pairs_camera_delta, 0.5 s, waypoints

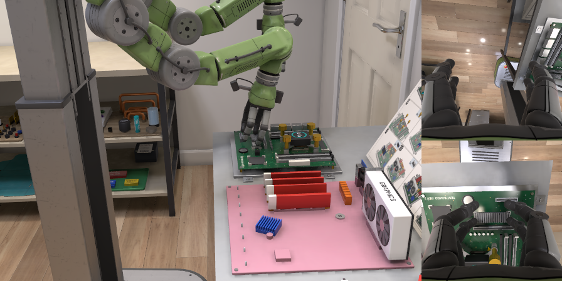R 111 -19 1372, -23 89 39, -1 -41 91, 44, tips 18 -30 147, 18 30 146, -18 37 148, -18 -37 148. L 193 -247 1570, 4 91 40, 6 40 -91, 126, tips 18 74 147, 18 -74 147, -18 -74 147, -18 74 147. Base. Camera 588, -4 -91 -41

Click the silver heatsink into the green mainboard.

R: position x=+1 y=-2 z=-2 rotation rx=+0.0 ry=+0.1 rz=-0.2 grip=+17 thumb thumb_x=+0 thumb_y=-10 thumb_z=+0 index index_x=+0 index_y=+10 index_z=+0 middle middle_x=+0 middle_y=-35 middle_z=-12 ring ring_x=+0 ring_y=+35 ring_z=-12 | L: position x=-2 y=+0 z=-1 rotation rx=+0.0 ry=+0.0 rz=-0.1 | base forward=+0 left=+0 turn_left=+0.0
